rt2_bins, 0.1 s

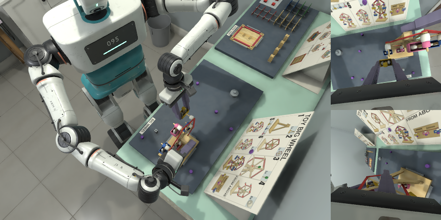R 570 28 185, -22 84 -50, 12 -48 -87, 0. L 445 86 190, 20 5 -98, 21 -98 -1, 43. Base. Camera 744 -178 972, -39 24 -89, 60 80 -5

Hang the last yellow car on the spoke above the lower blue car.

0 128 128 128 128 128 128 255 132 126 130 128 127 131 189 128 128 128
